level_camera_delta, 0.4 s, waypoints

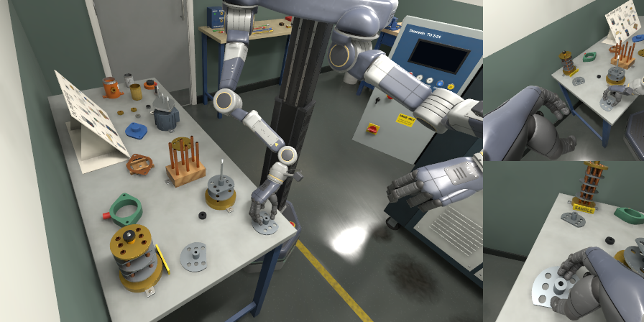R 148 769 571, 18 91 -38, -91 0 -41, 36, tips 15 21 125, 23 73 126, 6 72 125, -10 40 66, -21 39 59. L 385 401 383, -9 94 33, 97 0 24, 36, tips 15 -21 124, 23 -73 126, 6 -72 126, -10 -40 66, -21 -39 60. Base. Camera 1613, 5 66 75, 100 -8 0

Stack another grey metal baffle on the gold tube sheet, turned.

R500500500500500500482t500509500i500488500m500490500r500500500l500500500 L500500500500500500499t500499500i500500500m501499500l500501500 B500500500
